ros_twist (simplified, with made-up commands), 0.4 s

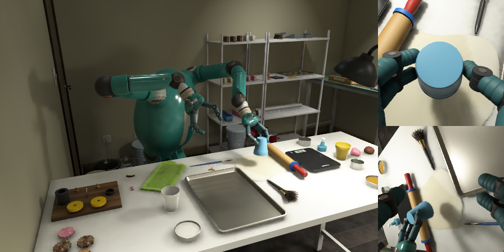R 407 -407 259, 66 -4 -75, -72 -28 -63, 80, tips 0 -49 146, 12 48 147, -12 48 146. L 579 -189 126, 60 -38 -70, -51 -86 4, 44, tips 0 30 145, 12 -30 146, -12 -33 147. Base. Camera 818 -1475 652, -41 85 -33, 91 42 -3

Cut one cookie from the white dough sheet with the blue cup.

right_twist: {linear: {x: 0.000, y: 0.000, z: 0.000}, angular: {x: 0.00, y: 0.00, z: 0.00}}
right_gripper: {position: 0.080}
right_thumb: {thumb_x: 0.000, thumb_y: 0.000, thumb_z: 0.000}
right_index: {index_x: 0.000, index_y: 0.000, index_z: 0.000}
right_middle: {middle_x: 0.000, middle_y: 0.000, middle_z: 0.000}
left_twist: {linear: {x: 0.002, y: -0.003, z: -0.006}, angular: {x: 0.07, y: -0.05, z: -0.05}}
left_gripper: {position: 0.029}
left_thumb: {thumb_x: 0.000, thumb_y: 0.000, thumb_z: 0.000}
left_index: {index_x: 0.000, index_y: 0.000, index_z: 0.000}
left_middle: {middle_x: 0.000, middle_y: 0.000, middle_z: 0.000}
cmd_vel: {linear: {x: 0.000, y: 0.000}, angular: {z: 0.000}}
